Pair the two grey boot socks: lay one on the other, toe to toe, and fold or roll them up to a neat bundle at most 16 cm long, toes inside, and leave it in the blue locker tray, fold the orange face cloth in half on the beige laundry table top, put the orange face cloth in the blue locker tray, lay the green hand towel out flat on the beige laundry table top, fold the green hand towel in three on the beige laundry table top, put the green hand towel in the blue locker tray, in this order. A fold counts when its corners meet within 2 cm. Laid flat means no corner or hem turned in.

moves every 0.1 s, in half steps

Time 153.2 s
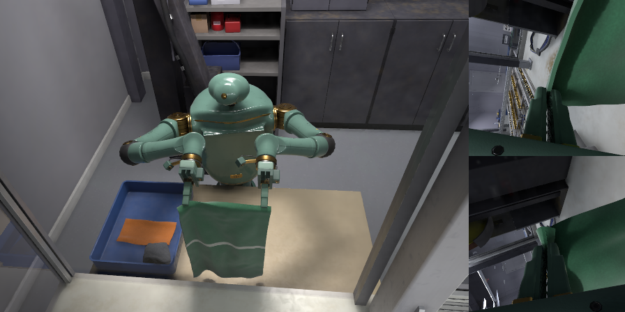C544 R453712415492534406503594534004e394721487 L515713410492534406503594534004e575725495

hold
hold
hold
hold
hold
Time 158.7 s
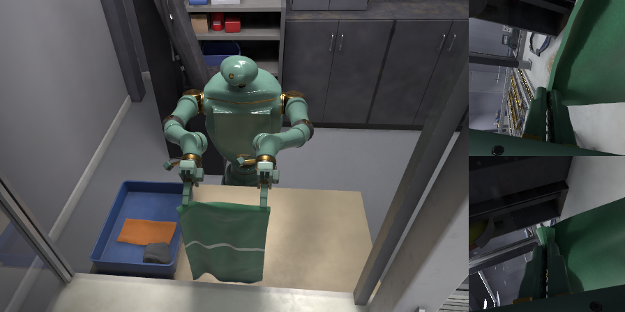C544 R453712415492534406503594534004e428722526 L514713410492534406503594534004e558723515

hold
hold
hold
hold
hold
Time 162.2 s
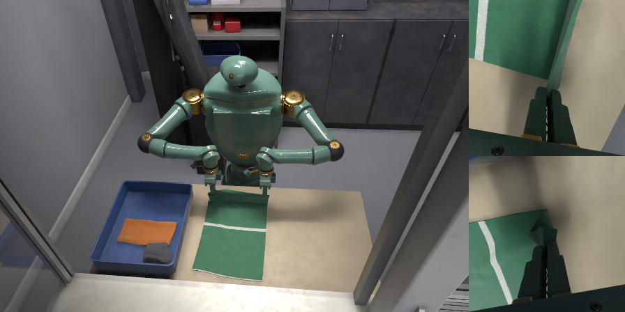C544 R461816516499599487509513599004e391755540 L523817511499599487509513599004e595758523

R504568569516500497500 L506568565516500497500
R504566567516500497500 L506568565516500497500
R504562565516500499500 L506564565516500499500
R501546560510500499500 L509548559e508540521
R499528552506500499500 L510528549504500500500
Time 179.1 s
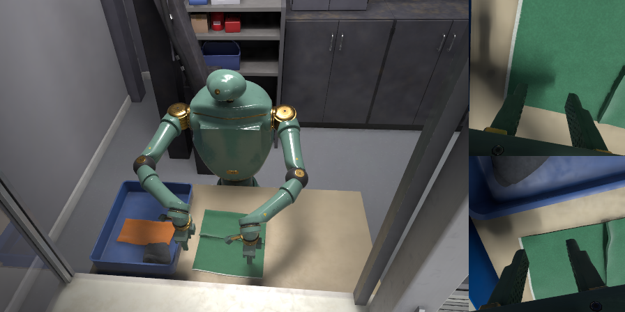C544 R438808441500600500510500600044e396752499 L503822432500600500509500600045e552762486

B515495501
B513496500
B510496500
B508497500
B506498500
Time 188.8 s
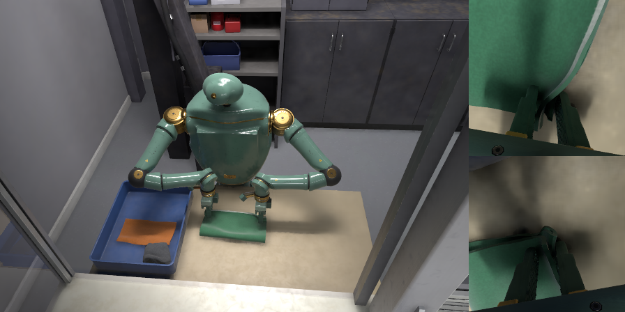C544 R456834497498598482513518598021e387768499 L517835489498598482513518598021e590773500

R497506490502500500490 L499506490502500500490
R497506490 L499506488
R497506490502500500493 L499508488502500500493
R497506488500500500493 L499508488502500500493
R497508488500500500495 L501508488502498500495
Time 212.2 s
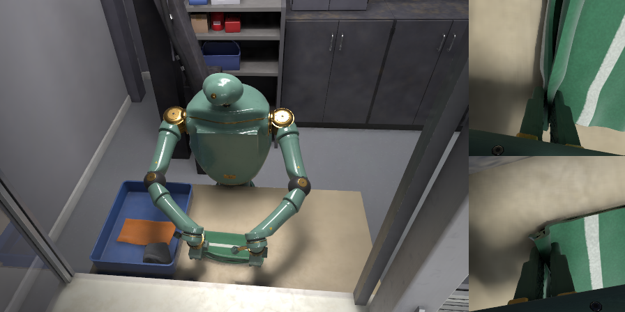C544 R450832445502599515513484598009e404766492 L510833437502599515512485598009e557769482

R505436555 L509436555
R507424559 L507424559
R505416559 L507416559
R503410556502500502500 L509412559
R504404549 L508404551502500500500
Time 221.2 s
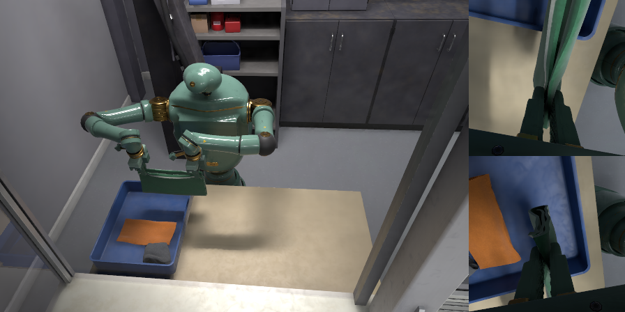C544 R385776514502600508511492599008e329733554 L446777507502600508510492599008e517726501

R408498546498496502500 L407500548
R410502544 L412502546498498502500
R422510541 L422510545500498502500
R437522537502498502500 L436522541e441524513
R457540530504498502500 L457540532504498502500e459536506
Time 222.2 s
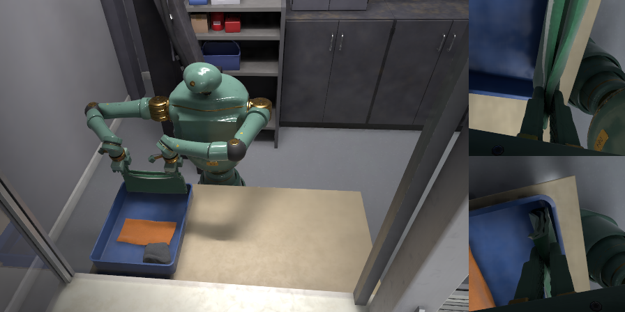C544 R359796530501599514509486599009e321742584 L420797525501599514509486599008e491739505

R500554478 L498554476504500500500
R499552468 L499554466
R497552462494500499500 L497554462494500499500
R498552458490500501500 L498554458490500501500
R498550458490500501500 L496550457490498503500
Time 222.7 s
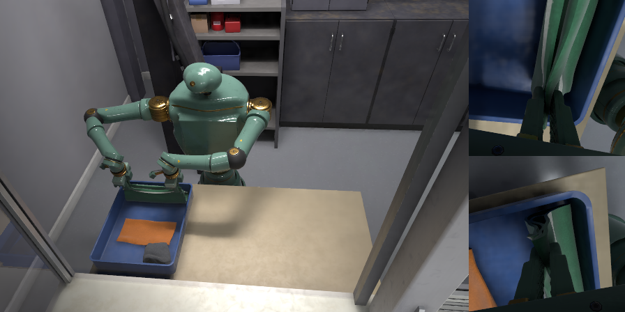C544 R358812521501599513509487599009e322745576 L419813516502599512509488599008e490750506

R498548458490500501500 L498548458490498501500
R498544458490500501500 L498546456490500501500
R498540458490500499500 L496540457492500501500
R498536458490500499500 L496536459492500501500
R498536458490500501500 L498536460492500501500
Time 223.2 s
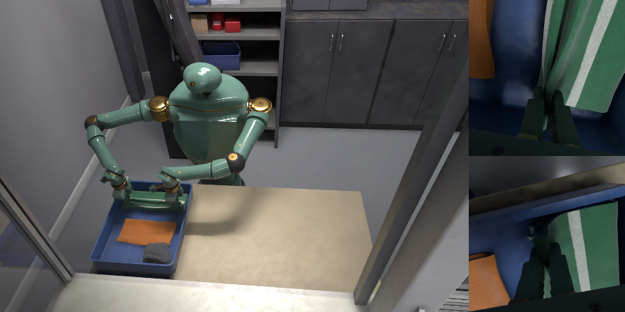C544 R357824509501600505509495599008e324749568 L418825504501600505509495599008e489758508

R498534458492500501500 L498534458492500501500
R500532460492500501500 L498532460490500501500
R498518476 L498520478
R499502492496500500500 L499504494
L500498500
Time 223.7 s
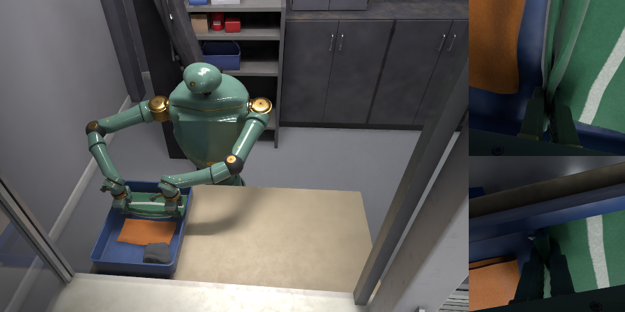C544 R357831501500600501509499600008e326752562 L418832496500600500509500600008e487762509

hold
hold
hold
hold
hold
R500500500498500500522 L500500500500500500522
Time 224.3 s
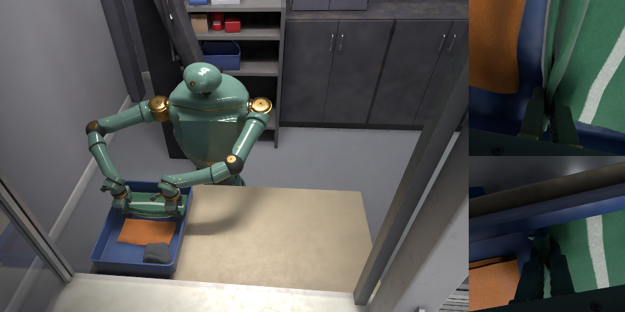C544 R357831501500600501509499600008e326752562 L418832496500600500509500600008e487762509

hold
hold
hold
hold
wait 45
L500496500
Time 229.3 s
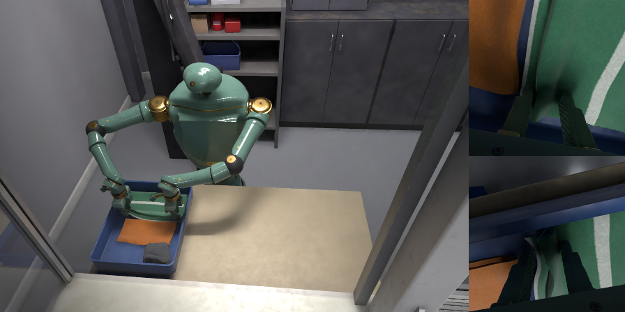C544 R357831501500600500509500600030e326752563 L418832496500600500509500600030e487762509

R500484496 L500482496
R499466490500500500503 L499466490500500500503
R497446490500500500503 L501448490500500500503
R495430492500500500507 L505432492500500500508
R492418495 L510418495
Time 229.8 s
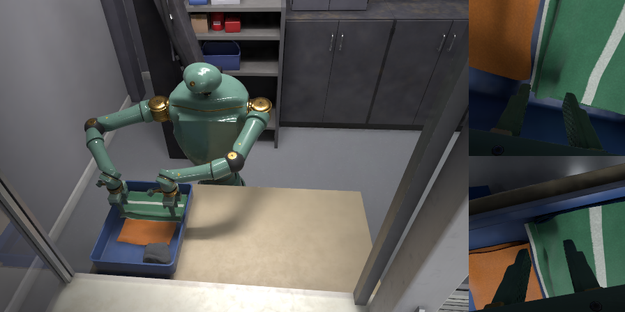C544 R356817499501600500509500600039e325749563 L418819494500600500509500600038e488756507

R488412499500500500506e495468510 L514410499500500500506
R486412501 L514410501
R486412501 L514414501
R492444501 L510446501
L504478500
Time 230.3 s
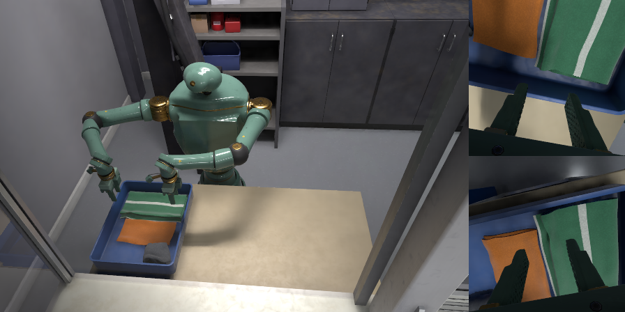C544 R353798499501600499509501600045e324742566 L421799494500600500509500600044e493742504

hold
hold
R506534503504500500497 L494536501502500500497
R512570501506500501496 L486574501504500500496
R514586499506502501500 L482588498506502501500
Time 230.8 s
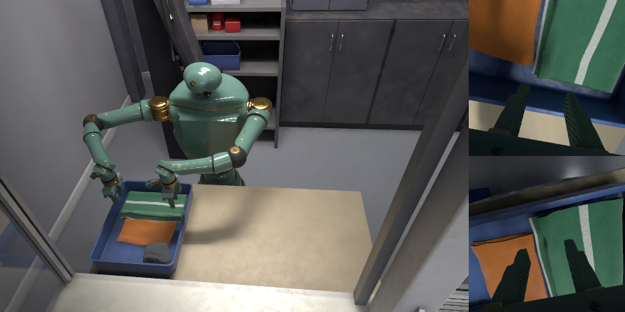C544 R354808499500600503509497600041e325744564 L419809493500600503509497600040e491748505

R512584499506502501500 L482586496506502501500
R510576503 L488578501504500500500
R508570505502500498500 L492572503502500500500
R506562505 L496564504
R502550502e505512490 L500552502500500500500
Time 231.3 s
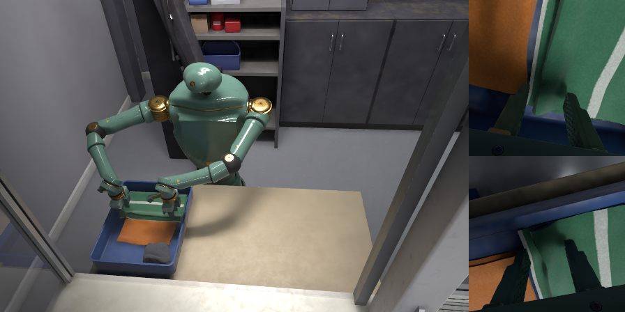C544 R356828500501600507509493599041e327751559 L417830494501600506510494599040e485761510

R502534502 L502536502
R502522502498500500491 L500524502500500500491
R501510506 L500510504
R499504508500500500490 L501504508498500500492
R501502508500500500490 L501502508
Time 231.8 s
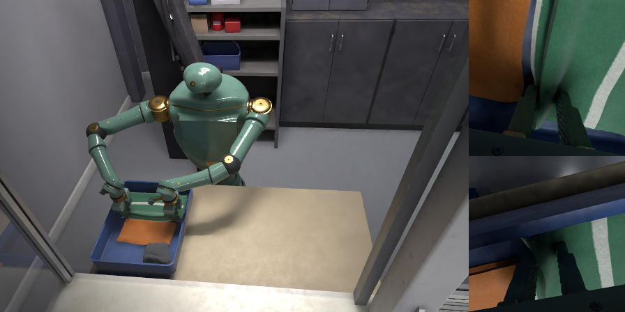C544 R357832500501600506509494599022e328752559 L417834495501600506510494599024e484764512

R501502508500500500490 L501502506500500500490
R499502510500500500490 L501502508500500500490
R499502510500500500495 L501502508500500500493
R499502510 L503502508
R501502510 L503502508500500500495
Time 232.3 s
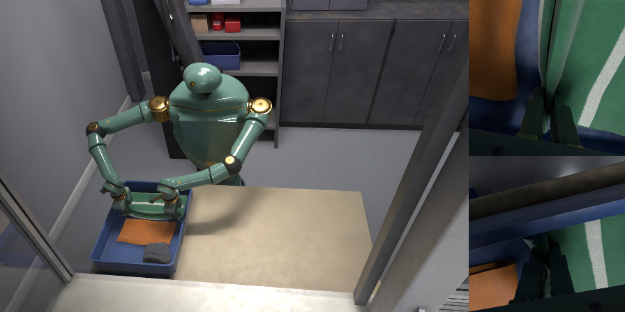C544 R357832502501600505509495599008e327752560 L417833497501600506510494599008e485765511

R501502510 L501502510500500500495
R499502510 L501502510
hold
R500500504
hold
hold
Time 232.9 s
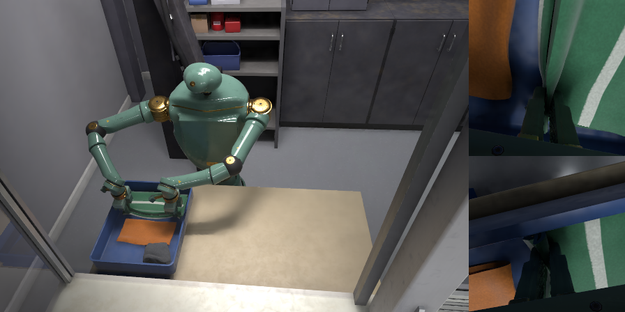C544 R357832504501600505509494599008e326752561 L417833498500600506510494599008e486765511

R498502496502500500509 L500500496500500500510
R499502490502500500526 L501500490500500500526
R499500488 L499500488
R499498488498500502500 L499498488
R499490486494500501500 L499490486496500500500
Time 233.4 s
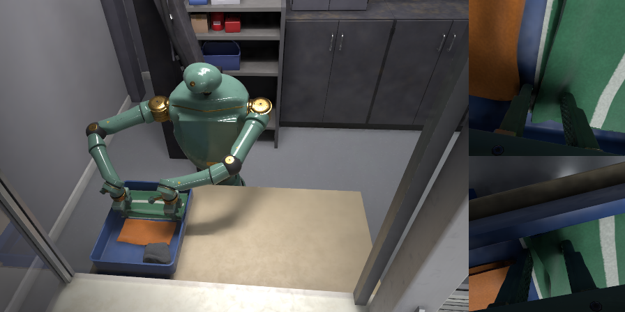C544 R357832501501600506509494599034e327752559 L417833496501600506510494599034e485764511

R499482486492500501500 L499480484492500501500
R499472488492500501500 L499470488490500501500
R501462492494500499500 L501462494
R500454496496500500500 L500456498496500500500
R500454500 L500454500
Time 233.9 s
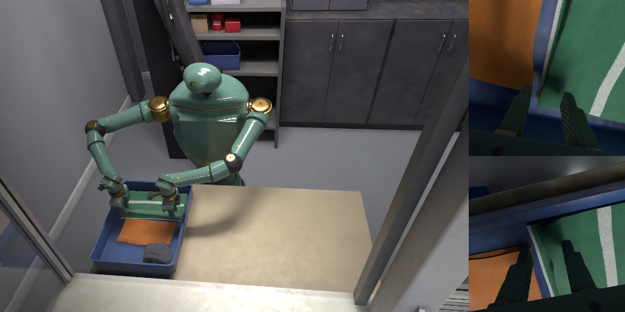C544 R357824498500600500509500600034e326750561 L417825493500600500510500600034e486759509

R500470502 L502470500
R500490500
hold
hold
R505526508504500500500 L502474502
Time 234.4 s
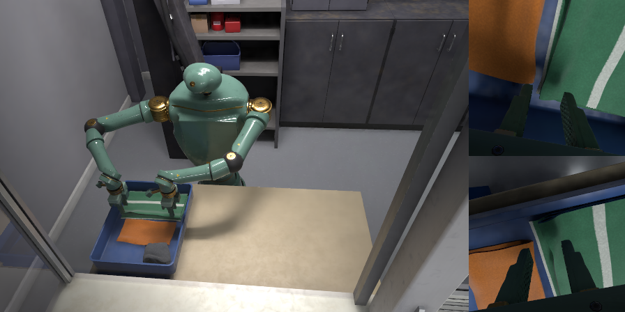C544 R356820498500600500509500600034e326749562 L417821492500600499510501600034e487757508

R507552517508500499500 L504450502
R507550515508498499500 L504448500
R505534510506498501500 L504458500502500500503
R501518506 L504468500
R500508502 L506476501
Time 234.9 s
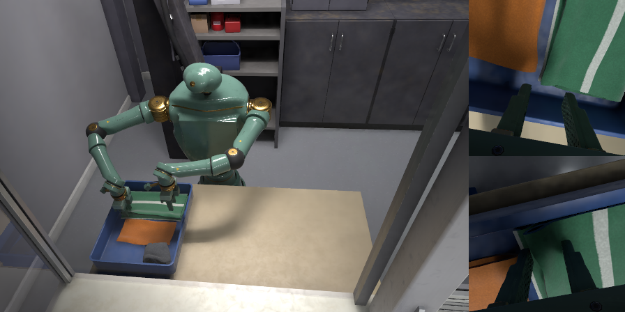C544 R358831501500600506508494599034e327752559 L418809492500600500510500600037e489750506

R500504500 L504478500
L504480500500500500504
R502502502 L504480502
R502504502 L504480500
R500504500 L504480500
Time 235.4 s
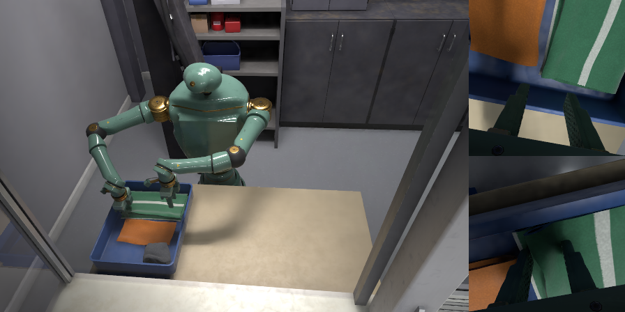C544 R358832501500600506508494600034e327753559 L419804492500600500510500600041e490747506

R500504500500500500503 L504480502500500500503
L504478500
R500504502500500500490 L504480500
R500504504500500500490 L504488500
R501502506500500500490 L502496500
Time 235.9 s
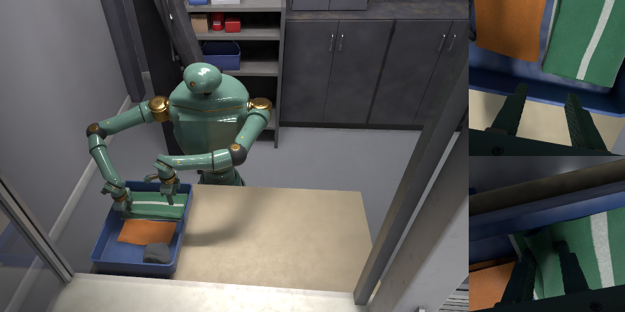C544 R358832501500600506508494599026e327753559 L420799492500600500510500600044e491744505

R501502508500500500493
R501502508500500500490
R499502508500500500493
R499502508500500500492
R501502508
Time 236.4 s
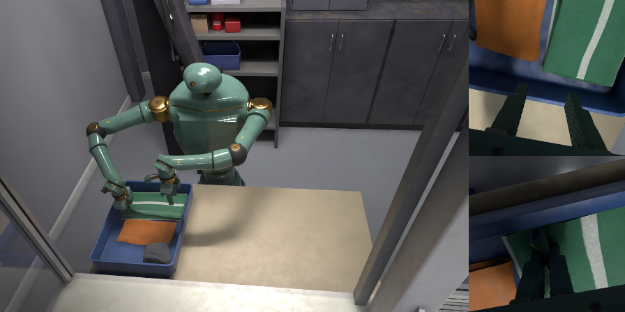C544 R358832503500600506508494599007e327753560 L420799492500600500510500600044e491744505

R501502510
R501502510
R499502508
R499502506
hold
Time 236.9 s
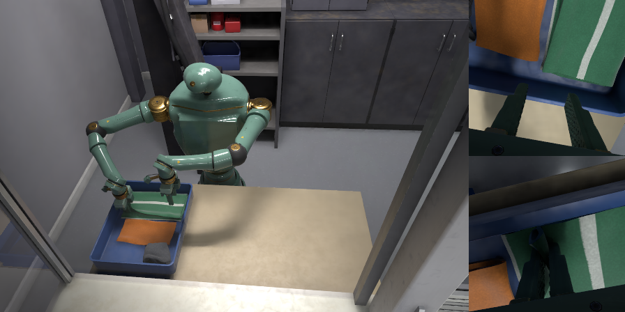C544 R358832505500600506508494599007e326753562 L420799492500600500510500600044e491744505

hold
R501480508496500500500
R501462510490500501500
R500458504490500501500
R499468494
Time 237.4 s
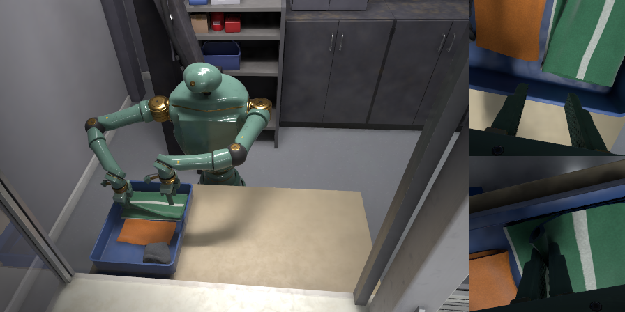C544 R358825506500600500508500600006e325750566 L420799492500600500510500600044e491744505

R499494488
R501518486
R501530490
R501530494e505504486
R498518496498500500500
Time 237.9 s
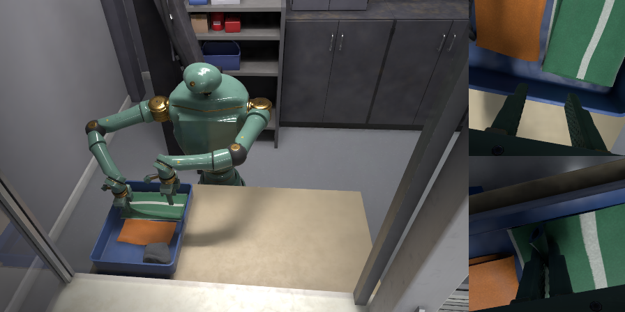C544 R358830503500600501508499600006e326751563 L420799492500600500510500600044e491744505

hold
hold
hold
R500500500500500500524
hold
hold
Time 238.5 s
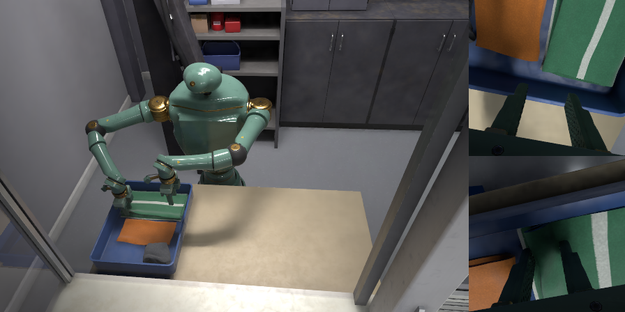C544 R358831502500600500508500600030e326751563 L420799492500600500510500600044e491744505

R502498502
hold
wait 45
R500490498
R499474490
R497456488500500500503
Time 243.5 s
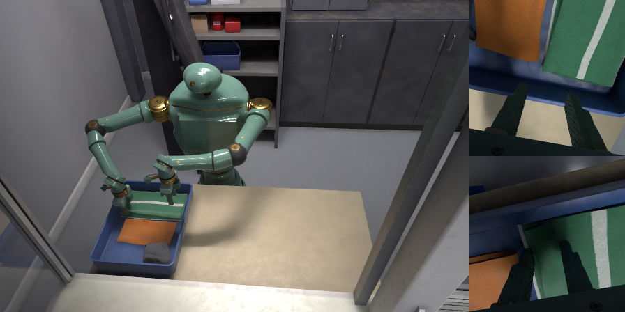C544 R358828501500600500508500600030e326751563 L420799492500600500510500600044e491744505

R497438490
R493422493500500500506
R488414499
R488412501500500500506
R486408503
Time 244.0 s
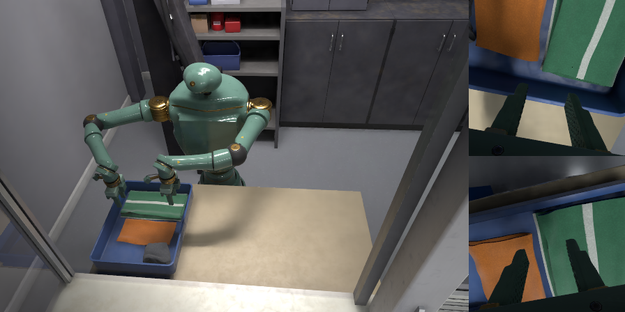C544 R355807500500600499508501600045e324745566 L420799492500600500510500600044e491744505

R490428503
R496468502
hold
R500500500
hold
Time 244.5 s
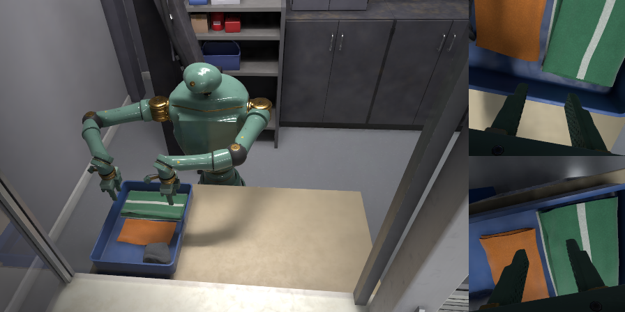C544 R354798500501600500508500600045e324742567 L420799492500600500510500600044e491744505

hold
hold
hold
hold
hold
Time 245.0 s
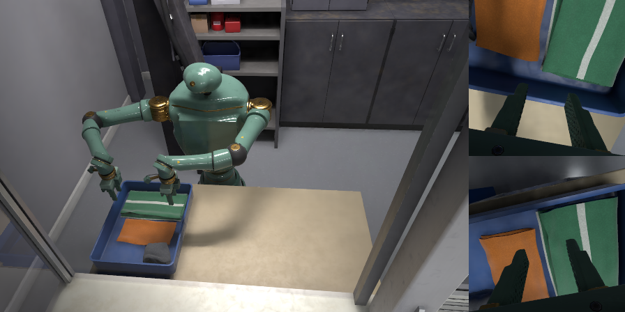C544 R354798500500600500508500600045e324742567 L420799492500600500510500600044e491744505

hold
hold
hold
hold
hold
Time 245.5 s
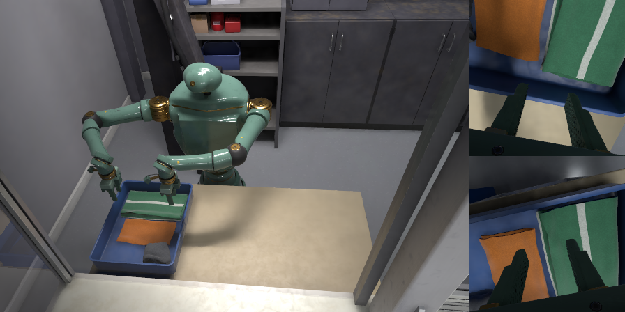C544 R354798500500600500508500600045e324742567 L420799492500600500510500600044e491744505

done
